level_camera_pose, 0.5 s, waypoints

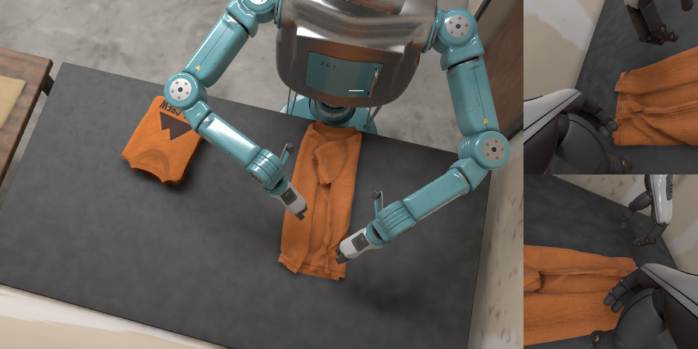R 53 1427 389, -3 97 23, 62 20 -76, 39, tips 15 20 124, 21 74 126, 4 74 125. L 218 1426 251, 15 99 2, 87 -14 47, 38, tips 15 -20 124, 21 -73 125, 4 -73 126. Base. Camera 1528, -2 95 31, 100 2 0
R513857347497597523562520424039t500500500i500500500m500500500 L555857313515599502587486547038t500500500i500500500m500500500 B500500500

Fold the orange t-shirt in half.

R510864315511599511511510401039 L548866302497599510551493585038
